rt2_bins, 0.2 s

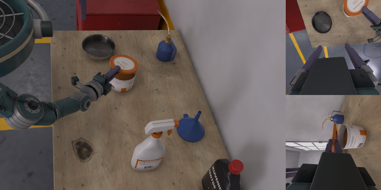R 498 4 136, 66 73 -17, -11 -13 -99, 8. L 381 170 295, 0 0 -100, 0 -100 0, 80. Camera 307 -770 991, 24 59 -77, 97 -20 16

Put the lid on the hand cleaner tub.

0 128 128 128 128 128 128 255 128 128 128 128 128 128 0
